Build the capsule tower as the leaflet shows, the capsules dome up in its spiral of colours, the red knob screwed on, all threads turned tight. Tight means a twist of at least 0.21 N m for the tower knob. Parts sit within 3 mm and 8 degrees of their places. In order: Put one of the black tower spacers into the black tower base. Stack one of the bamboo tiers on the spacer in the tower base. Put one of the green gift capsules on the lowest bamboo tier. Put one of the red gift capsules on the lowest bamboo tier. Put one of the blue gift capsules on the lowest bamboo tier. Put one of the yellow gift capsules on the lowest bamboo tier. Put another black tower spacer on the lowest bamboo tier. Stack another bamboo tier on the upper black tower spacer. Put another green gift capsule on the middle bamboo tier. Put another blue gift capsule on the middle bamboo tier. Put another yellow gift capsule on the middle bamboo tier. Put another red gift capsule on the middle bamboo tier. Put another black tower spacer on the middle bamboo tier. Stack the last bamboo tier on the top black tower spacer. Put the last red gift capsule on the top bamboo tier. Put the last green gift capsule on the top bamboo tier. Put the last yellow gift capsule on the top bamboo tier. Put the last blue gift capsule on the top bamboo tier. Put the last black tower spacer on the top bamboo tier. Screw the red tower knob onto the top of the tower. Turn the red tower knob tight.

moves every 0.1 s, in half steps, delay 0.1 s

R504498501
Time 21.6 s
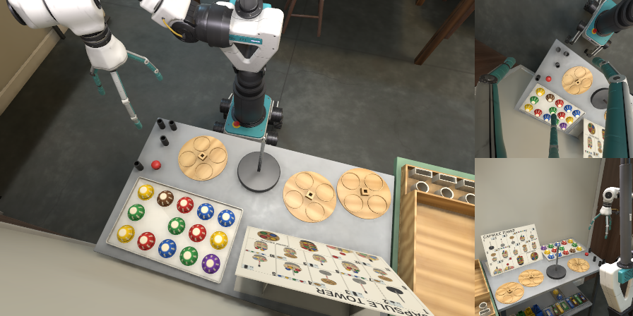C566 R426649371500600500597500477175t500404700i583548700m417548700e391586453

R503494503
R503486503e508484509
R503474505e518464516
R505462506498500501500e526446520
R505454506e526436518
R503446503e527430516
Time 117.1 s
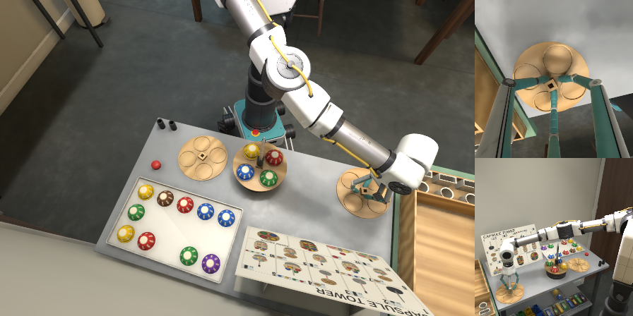C566 R602712318500600500457500590025t500482700i515508699m481511700e526617360

Rt500510497i488493496m513492495
Rt500513495i485491494m517489493
Rt500512496m514488494
R499488504t500511497i494497498m512487495
R499478504t500508498i497498499m509488496
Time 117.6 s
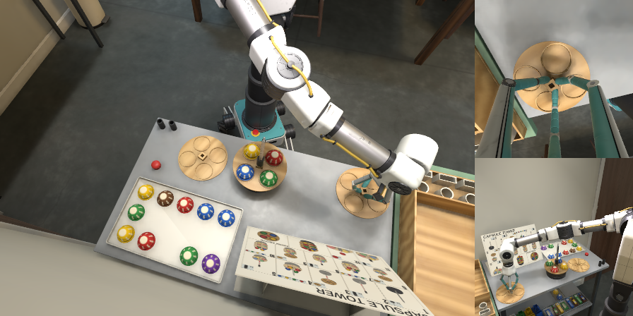C566 R602713318500600500457500590017t500484698i508505697m485512699e526617360

R499468502
R499466502m509488496
R499474502t500510497i496498499
R501486504t500511497i494497498m511487495
Rt500513496i492496497m513485494
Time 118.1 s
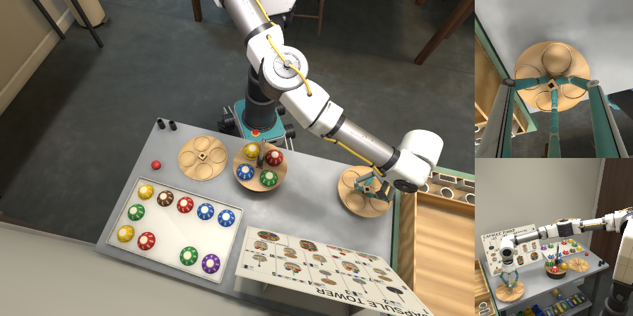C566 R602707318500600500457500590017t500483699i508505697m484511699e524615358

Rm514485494
Rm514485494
R501494502
R497476503m513485494
R492454506
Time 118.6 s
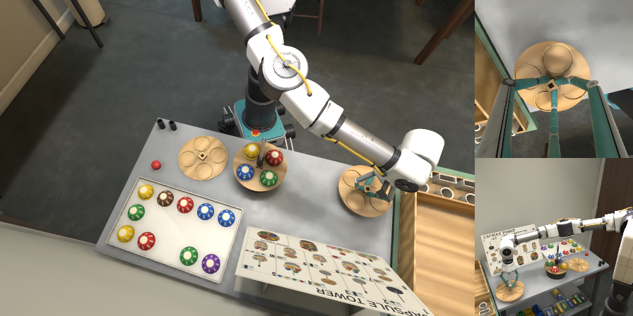C566 R602707318500600500457500590017t500483699i507505697m484510699e524614358

R472432511498504499500
R450420515500506500500
R430408519500508500500i495496498m513485494
R419400522500508500500
R412396525500508500500
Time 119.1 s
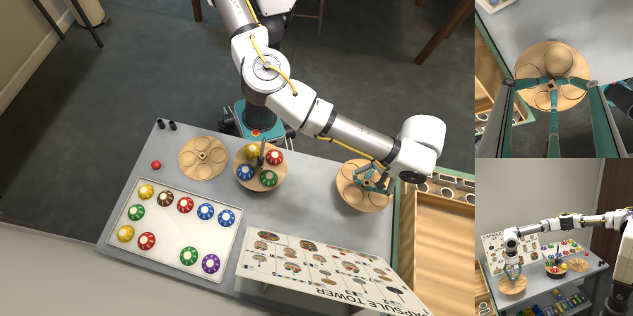C566 R595694320501600499459501591017t500483699i507505697m483510699e511609351

R409396526502510501500
R409398526502510501500
R409400528502510501500
R407400527502510501500
R403402526501510502500
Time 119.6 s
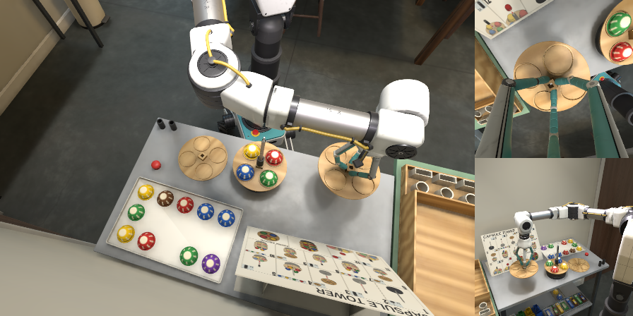C566 R573670325502600499466502594017t500483699i507505697m483509699e482598344

R401406528501510502500i496497498m513484494
R399410527501510502500
R394418530502510501500
R390426529502510501500
R383438531502510501500
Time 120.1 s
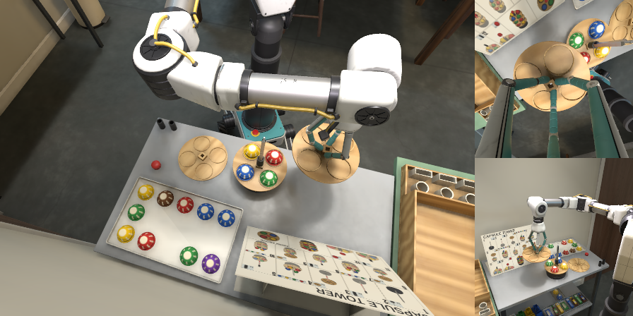C566 R552652330501600498473502596017t500483699i507505696m483509699e464591345

R379452532502508501500i498497499
R377470529502508501500
R383484529502508501500
R404496524501506502500
R427502521501504502500
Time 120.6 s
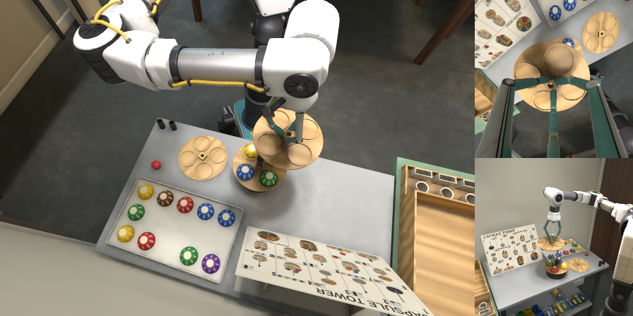C566 R523643337502600499480502598017t500483699i507505697m483509699e435588356

R454508514
R475510507501502502500
R488508505
R497504503
Rt499512496i499497499m514486493
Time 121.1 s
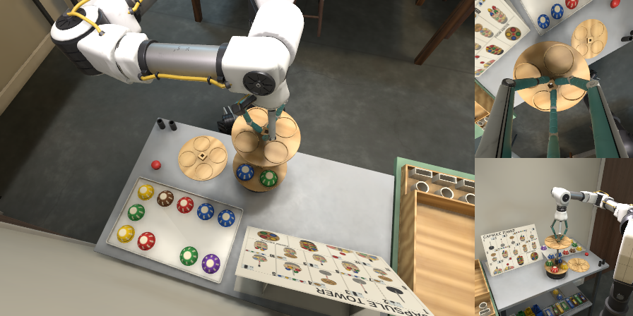C566 R514645338501600499482501598017t500483699i507505697m483509699e429589359

hold
R503498503
Rt499513496i498497499m515485493
hold
R501498502
R501504502499498498500
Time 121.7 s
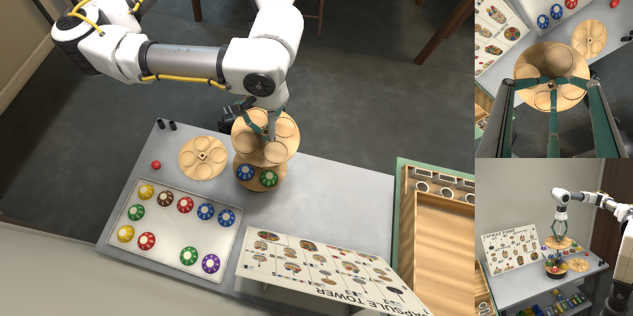C566 R514645339501600499482501598017t500483699i508504697m483509699e430589359

R499510502499494498500
R499514502501490498500
R501516502501490498500
R501520502501492498500
R501524502498494499500e487504509
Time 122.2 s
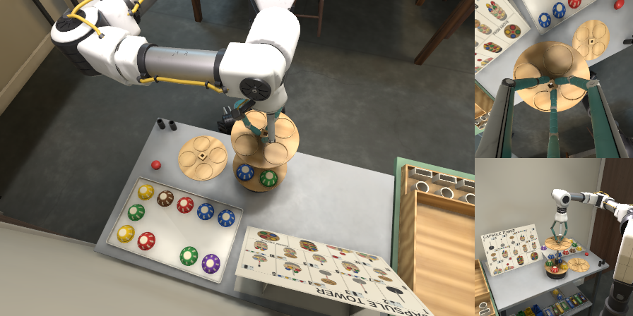C566 R514648338502600499477501597017t500483699i508504697m483509699e428590360

R499526504
R501530502
R501538502500500500500
R501548502
R501564502
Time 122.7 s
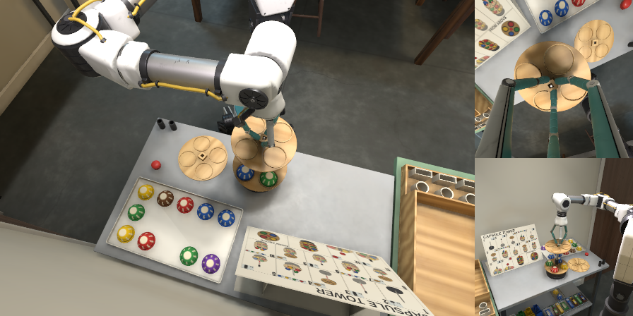C566 R514655338502600499475502597017t500483699i508504697m483509699e427592361

R503576503
R504586501
R501586502
R501576502
R501562502
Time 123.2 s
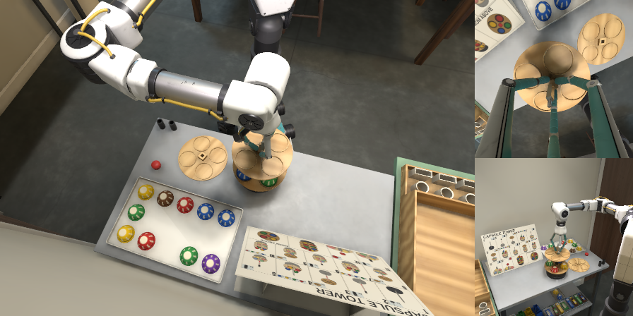C566 R514673338502600499475501597017t500483699i508504697m483510699e427601362

R503544503t499513496i497498499
R501528502
hold
R501504502
hold
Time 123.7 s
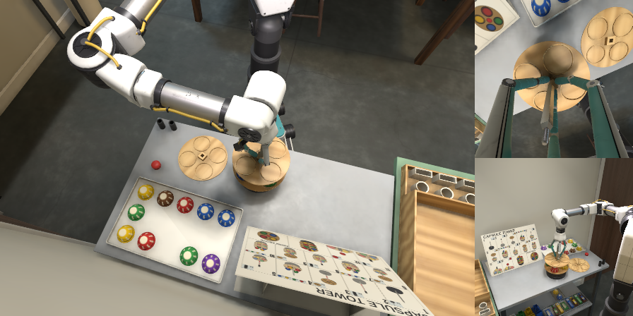C566 R514681338502600499475501597017t500483699i508504697m483510699e427603363

hold
R502498501500502500500
R501498502500504500500
hold
hold
hold
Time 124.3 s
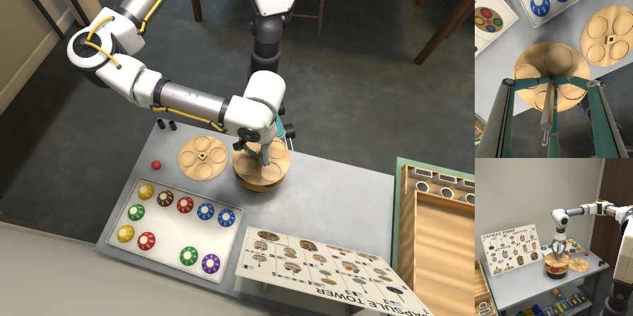C566 R514681338503600499477501597017t500483699i508504697m484510699e427603363

Rt500506498i498499499m507492497
Rt500501500i500500501m500500501
Rt500499500i501501500m499500500
R504500501t500498500i502501500m499500500
Rt500498500i502501500m498500500
Rt500497500i503501500m498501500
R501498502t500494500i509505501m494502500
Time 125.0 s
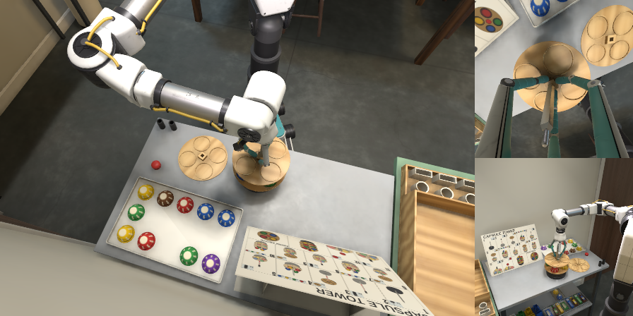C566 R514682338503600499477501597022t500480699i510505697m482511700e427604363

Rt500495500i510506501
Ri508505502m498501500
Rm501500500
R501484502i502502501
R501462502
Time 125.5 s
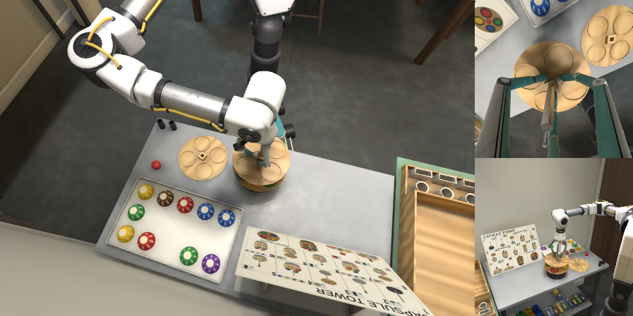C566 R514682338503600499477501597037t500475699i521511699m477513700e427604363

R504432501
R508410502e502462492
R508404502e505458491
R501412504501500502500
R496434505
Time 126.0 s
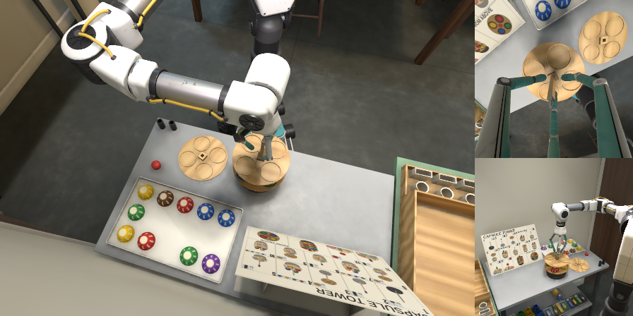C566 R515668338503600499477502597037t500475699i522513699m478513700e427598361

R494458505
R499484502
R502506501501500502500
R504510501
R503500503
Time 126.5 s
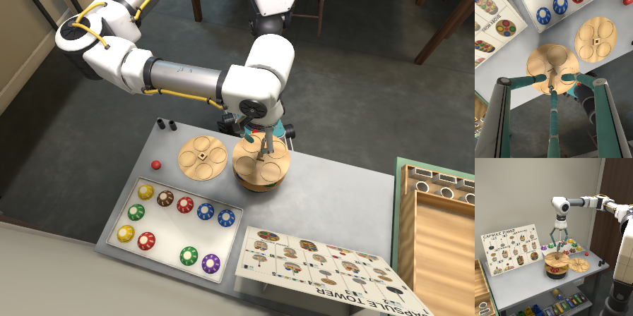C566 R514660338501600500477500597037t500475699i522513699m478513700e428595360

R503490503
hold
hold
hold
Ri501500500
Rt500489503i509505503m491505503
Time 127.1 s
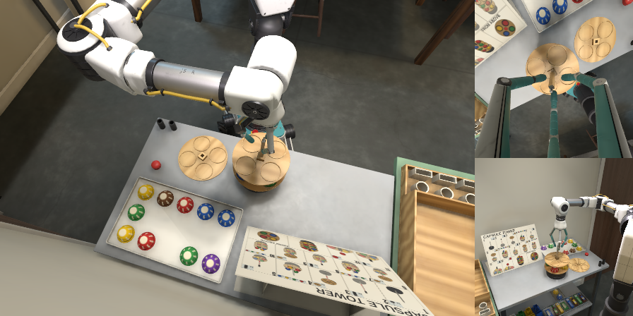C566 R514660338501600500477500597037t500475699i522513699m478513700e428595360

Rt500468505i529517505m471516505
Rt500448504i543525503m456525503
Rt500448498i549529497m454526497
Rt500465496i534520495m466520495
Rt500482496
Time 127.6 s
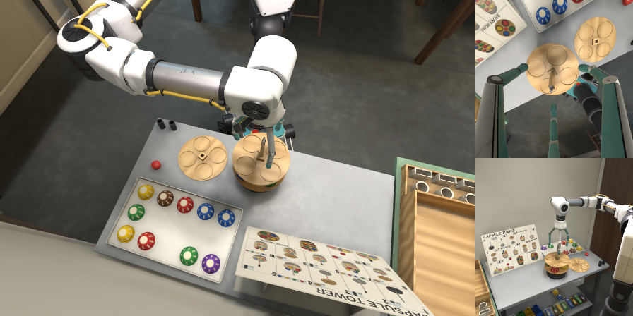C566 R514660338501600500477500597140t500422704i566538704m434538704e428595360

Rm493504498
hold
R498500501t500502500i498499500m502499500
R478508496t500508500i493496500m507496500
R455518489499502502500t500511500i491494500m510494500
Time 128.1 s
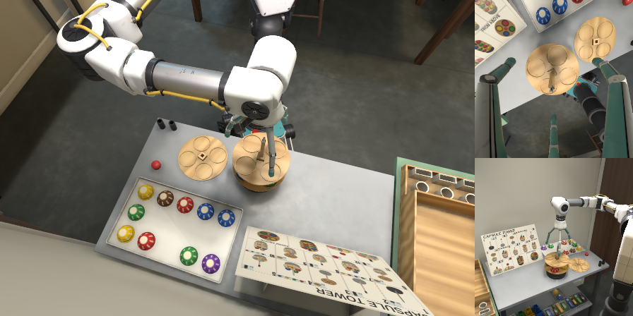C566 R513660338501600500477500597172t500408700i580547700m420546700e427595361

R424530480499510502500t500511499i491494499m509495499
R401536474500518500500t500511499i491495499m509495499
R388540470500526500500t500511500i491495500m510494500
R382540468500530500500t500513500i489494500m511494500
R383540466498532501500t500513500i489494500m511494500
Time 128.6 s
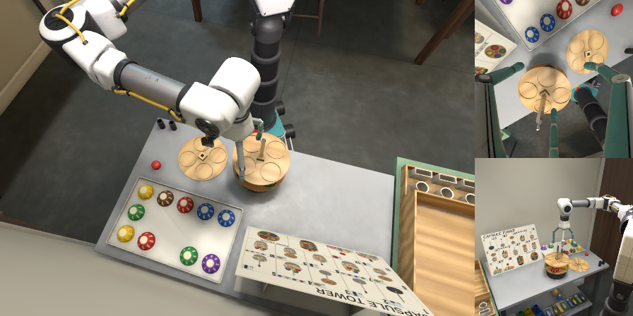C566 R495668333501600500488500599138t500425699i566538699m435538699e416596370

R383542464498534501500t500512500i490494500m511494500
R384542462499536502500t500512500i489494500m511494500
R384542461500538500500t500512500i489494500m511494500
R384542461500538500500t500512500i490494500m511494500
R384542461498538501500t500512500i490494500m511494500
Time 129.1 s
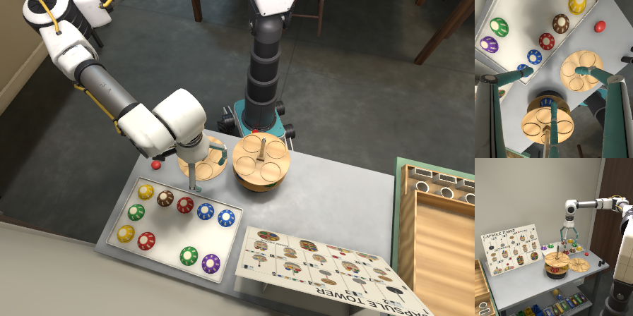C566 R467678323501600500518499598093t500448699i547527699m454527699e403596385

R384544461498538501500t500512494i490494499m510494497
R386544461498538501500t500512483i490494490m510494487e482492526
R387546459499538502500t500512473i490494480m510494477e489498518
R386546461499540502500t500504487i492495478m504497487e492500512
R388550462499540502500t500503489i497498487m503498487
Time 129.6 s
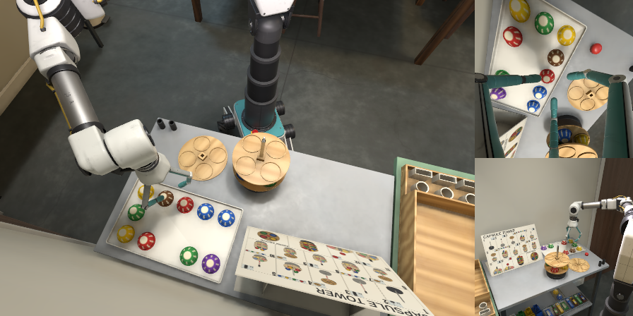C566 R444688314500600500543500590055t500467677i530518684m471517681e400595390

R390554464498540501500t500501499i501500500m500500499
R393558465498538501500t500505496i497499503m505497498
R401560469498538501500t500501497i498499493m501499494
R417556478498532501500t500502499i497498497m503498498
R435550486498526501500t500504498i495497497m505497497
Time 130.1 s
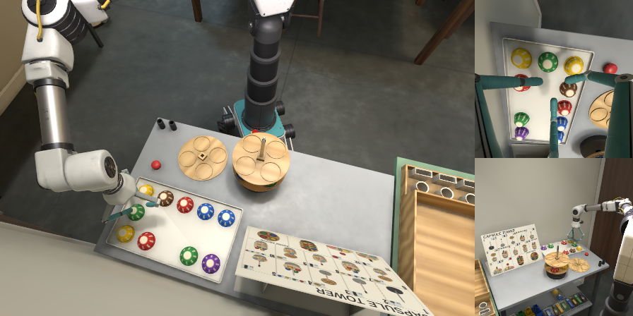C566 R420701306500600500567500574047t500470671i526515674m474515673e400598389

R461542491498516501500t500499499i501501497m499501498
R480534496
R494520500
R499510504
hold
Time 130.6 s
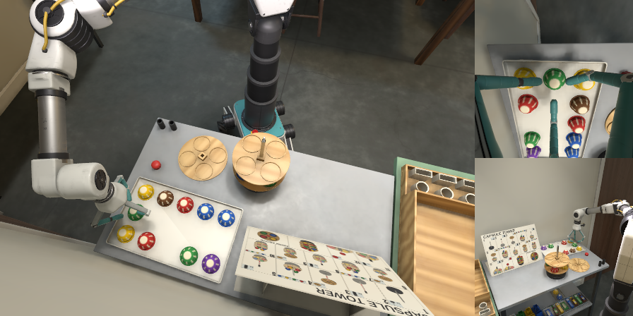C566 R412710304500600500574500567049t500469670i527516670m473516671e402602387

R501498502
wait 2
R503512503
R505528506502502501500
R505544506
R503546505
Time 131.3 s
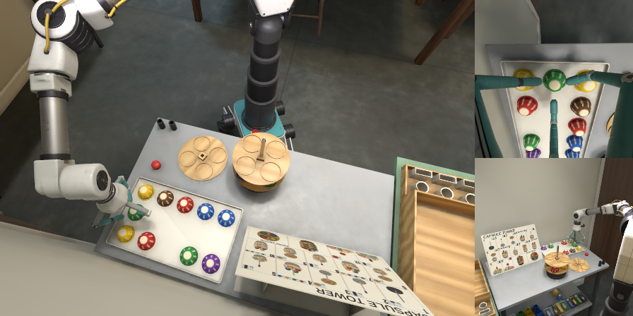C566 R412712304500600500574500567050t500469670i527516670m473516671e403603387

R501540504
R501530502
R501522502
R501514502
hold
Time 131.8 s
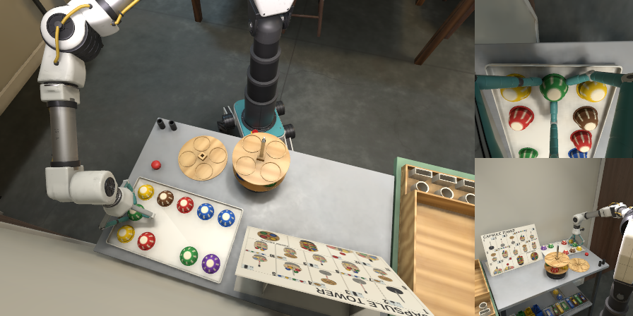C566 R412721305500600501575500566050t500469670i528516670m473516670e406607384

Rt500500501i499499500
hold
Rt500503499i496497499m503498499
Rt500506497i492495497m507495497
Rt500509496i489494496m510494496
hold
R501500502
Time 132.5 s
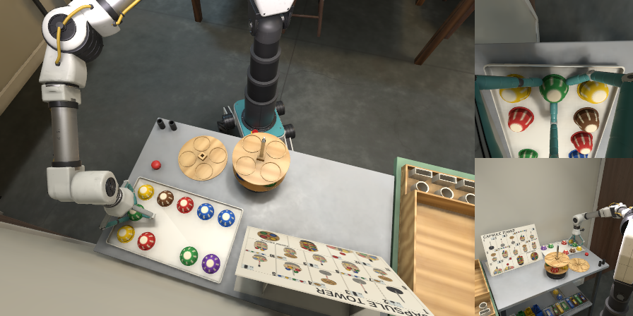C566 R412721305500600500575500567048t500470668i527516669m473515669e406607384

R501494502t500507498
R503484503
R503472503
R503468503
hold
R501488502
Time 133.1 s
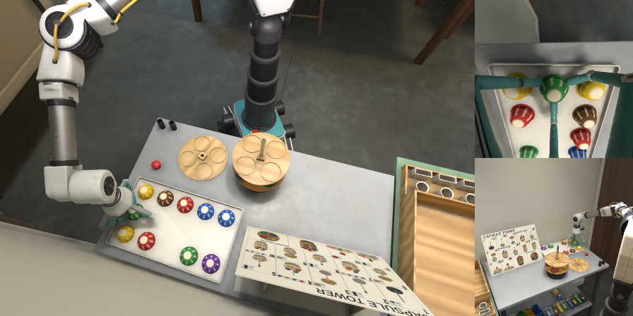C566 R413718305499600500575500567048t500471668i527516670m473516670e405606385

hold
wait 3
R503496505
hold
hold
Ri489494495m511495496
